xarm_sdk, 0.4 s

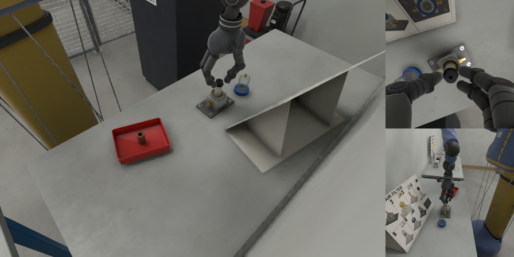R 662 198 123, 0 0 -100, -74 -68 1, 29, tips 0 -27 176, 15 26 178, -15 25 178. Camera 854 -369 590, -28 56 -78, 87 49 4
arm.set_servo_cartesian([662.3, 198.3, 123.0, 179.7, 0.0, -47.4])
arm.set_gripper_position(163)
arm.move_thumb(0.0, -26.6, 176.4)
arm.move_index(15.2, 25.5, 177.9)
arm.move_middle(-15.2, 24.8, 177.8)

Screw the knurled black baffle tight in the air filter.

arm.set_servo_cartesian([660.0, 199.6, 123.4, 179.7, 0.1, 1.6])
arm.set_gripper_position(161)
arm.move_thumb(0.0, -25.8, 176.3)
arm.move_index(15.2, 26.2, 178.4)
arm.move_middle(-15.2, 24.6, 177.7)
